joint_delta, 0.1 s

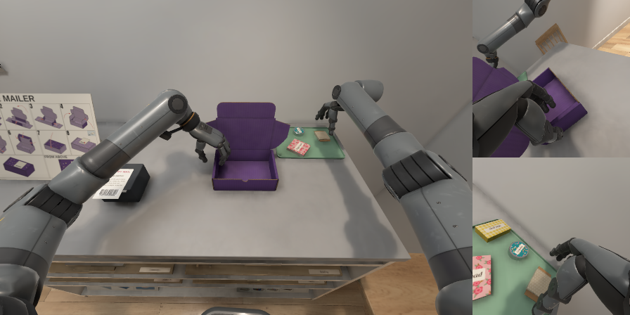R joints 66 37 -37 38 60 -57 -3, 803 -345 931, 0 -1 -100, 99 14 0, 96, tips 17 -10 123, 29 103 124, 6 104 125, -18 104 121. L joints 45 46 -31 102 91 -84 -41, 554 106 943, -2 1 -100, 2 100 1, 40, tips 17 -18 124, 26 -75 125, 6 -75 124, -15 -75 121. Torso joints 628. Base. Camera 131 4 1385, 70 4 -71, 5 -100 0

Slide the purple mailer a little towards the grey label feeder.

R499501500503499499501500t500500500i500500500m500500500r500501500 L484502496514482519511494t500495500i500505500m500505500r500505500 B500500500
